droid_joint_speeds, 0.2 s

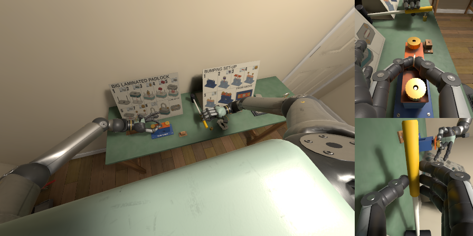R joints 49 56 -98 59 -16 75 33, 470 -306 919, 4 96 -26, 12 26 96, 12, tips 0 -15 144, 23 15 146, 0 15 146, -23 14 146. L joints 41 37 -70 81 -41 31 112, 484 -7 952, -7 -94 -34, -100 9 -4, 0, tips 0 8 144, 23 -77 145, 0 -5 146, -23 -77 145. Torso joints 889. Base. Head -16 58. Camera 121 -21 1601, 50 -15 -85, -28 -96 0

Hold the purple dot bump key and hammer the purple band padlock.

[-0.41, -0.18, 0.51, -0.46, 0.06, 0.77, 0.17, 1.00, 0.000, 0.000, 0.000, 0.000, 0.000, 0.000, 0.000, 0.000, 0.000, 0.000, 0.000, 0.000, 0.00, 0.00, 0.00, 0.00, 0.00, 0.00, 0.00, 1.00, 0.000, 0.000, 0.000, 0.000, 0.000, 0.000, 0.000, 0.000, 0.000, 0.000, 0.000, 0.000, 0.000, 0.000, 0.000, 0.00, 0.00, 0.00]
